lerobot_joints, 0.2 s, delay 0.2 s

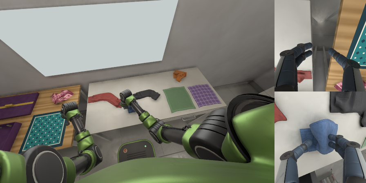R joints -29 12 82 14 -89 109, 487 -27 844, 7 -42 -90, 16 -89 43, 43, tips 0 -31 145, 12 29 147, -12 29 147. L joints 25 1 100 -36 -82 -118, 439 455 882, 0 0 -100, 3 100 0, 42, tips 0 30 145, 12 -29 147, -12 -29 147. Torso joints 708. Base. Head -11 57. Camera 102 -12 1701, 53 -10 -84, -19 -98 0
{"right_j1.pos": -29.2, "right_j2.pos": 11.9, "right_j3.pos": 82.1, "right_j4.pos": 14.0, "right_j5.pos": -89.2, "right_j6.pos": 109.3, "right_grip.pos": 34, "right_thumb_x.pos": 0.0, "right_thumb_y.pos": -30.9, "right_thumb_z.pos": 145.3, "right_index_x.pos": 11.5, "right_index_y.pos": 29.2, "right_index_z.pos": 146.9, "right_middle_x.pos": -11.5, "right_middle_y.pos": 29.5, "right_middle_z.pos": 146.8, "left_j1.pos": 24.6, "left_j2.pos": 1.4, "left_j3.pos": 100.0, "left_j4.pos": -35.5, "left_j5.pos": -82.3, "left_j6.pos": -117.6, "left_grip.pos": 33, "left_thumb_x.pos": 0.0, "left_thumb_y.pos": 30.3, "left_thumb_z.pos": 145.3, "left_index_x.pos": 11.5, "left_index_y.pos": -29.3, "left_index_z.pos": 146.5, "left_middle_x.pos": -11.5, "left_middle_y.pos": -28.8, "left_middle_z.pos": 146.6, "t1.pos": 708.1, "forward.pos": 0.0, "left.pos": 0.0, "turn_left.pos": 0.0, "pan.pos": -10.8, "tilt.pos": 57.0}

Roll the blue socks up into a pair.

{"right_j1.pos": -25.0, "right_j2.pos": 10.2, "right_j3.pos": 86.7, "right_j4.pos": 23.9, "right_j5.pos": -90.1, "right_j6.pos": 106.2, "right_grip.pos": 35, "right_thumb_x.pos": 0.0, "right_thumb_y.pos": -31.2, "right_thumb_z.pos": 145.4, "right_index_x.pos": 11.5, "right_index_y.pos": 30.0, "right_index_z.pos": 147.0, "right_middle_x.pos": -11.5, "right_middle_y.pos": 30.1, "right_middle_z.pos": 146.9, "left_j1.pos": 24.6, "left_j2.pos": 1.4, "left_j3.pos": 100.0, "left_j4.pos": -35.5, "left_j5.pos": -82.3, "left_j6.pos": -117.6, "left_grip.pos": 34, "left_thumb_x.pos": 0.0, "left_thumb_y.pos": 30.3, "left_thumb_z.pos": 145.2, "left_index_x.pos": 11.5, "left_index_y.pos": -29.5, "left_index_z.pos": 146.6, "left_middle_x.pos": -11.5, "left_middle_y.pos": -28.6, "left_middle_z.pos": 146.6, "t1.pos": 708.1, "forward.pos": 0.1, "left.pos": 0.0, "turn_left.pos": 0.0, "pan.pos": -10.8, "tilt.pos": 57.0}
